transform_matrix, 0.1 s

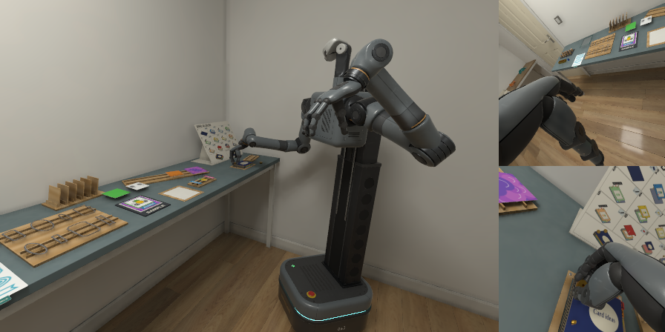R 448 -488 835, 1 2 -100, 61 -79 -1, 11, tips 17 33 122, 25 58 124, 6 63 124, -13 42 56. L 386 469 1175, 0 0 -100, -100 0 0, 96, tips 17 13 122, 29 -106 123, 6 -107 125, -18 -107 121. Base. Camera 765 1083 1257, -25 -93 -27, -97 25 3
right matrix: 0.792 0.610 0.007 0.448 0.610 -0.792 0.021 -0.488 0.018 -0.013 -1.000 0.835; gripper: 0.011; thumb: 0.017 0.033 0.122; index: 0.025 0.058 0.124; middle: 0.006 0.063 0.124; ring: -0.013 0.042 0.056
left matrix: 0.000 -1.000 -0.001 0.386 -1.000 0.000 -0.001 0.469 0.001 0.001 -1.000 1.175; gripper: 0.096; thumb: 0.017 0.013 0.122; index: 0.029 -0.106 0.123; middle: 0.006 -0.107 0.125; ring: -0.018 -0.107 0.121
base: 0.000 0.000 0.000

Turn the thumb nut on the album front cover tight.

right matrix: 0.983 0.184 -0.001 0.446 0.184 -0.983 0.011 -0.489 0.001 -0.011 -1.000 0.833; gripper: 0.000; thumb: 0.021 0.050 0.116; index: 0.024 0.050 0.121; middle: 0.006 0.051 0.119; ring: -0.013 0.043 0.056
left matrix: 0.000 -1.000 0.000 0.386 -1.000 0.000 0.000 0.468 0.000 0.000 -1.000 1.175
base: 0.000 0.000 -0.001
